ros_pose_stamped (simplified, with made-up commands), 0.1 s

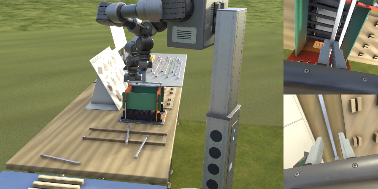R 525 -174 52, 0 0 -100, -93 -36 0, 34. L 338 15 202, 0 0 -100, 36 -93 0, 7. Base. Camera -553 1608 708, 47 -83 -31, -87 -50 1
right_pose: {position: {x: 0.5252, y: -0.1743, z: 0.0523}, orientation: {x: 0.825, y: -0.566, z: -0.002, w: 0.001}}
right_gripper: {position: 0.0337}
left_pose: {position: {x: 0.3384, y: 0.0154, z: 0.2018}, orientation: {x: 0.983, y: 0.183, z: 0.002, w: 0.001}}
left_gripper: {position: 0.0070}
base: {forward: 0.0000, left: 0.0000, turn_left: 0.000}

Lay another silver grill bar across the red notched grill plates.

right_pose: {position: {x: 0.5252, y: -0.1744, z: 0.0522}, orientation: {x: 0.825, y: -0.566, z: -0.002, w: 0.001}}
left_pose: {position: {x: 0.3377, y: 0.0148, z: 0.1996}, orientation: {x: 0.983, y: 0.182, z: 0.002, w: 0.001}}
left_gripper: {position: 0.0000}
